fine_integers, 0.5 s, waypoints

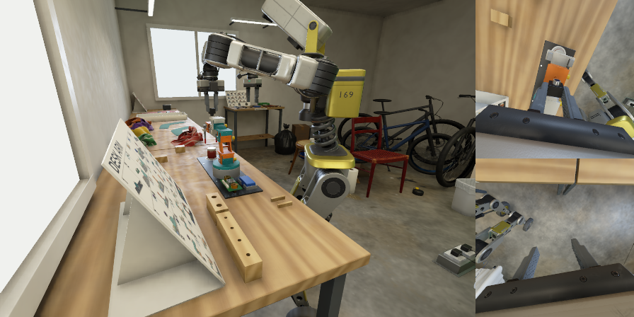R 330 -390 267, 0 0 -100, 74 -68 0, 64. L 459 -14 253, 0 0 -100, -79 -61 0, 27. Base. Camera 145 938 352, 19 -93 -32, -98 -20 -1
32964,-39012,26682,28760,12625,68,6358,45852,-1388,25287,-28168,13896,18,2691,0,0,0

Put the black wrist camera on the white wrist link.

32959,-38982,26701,28763,12622,72,6358,45756,-1591,23651,-27792,14663,-48,0,2,-1,0
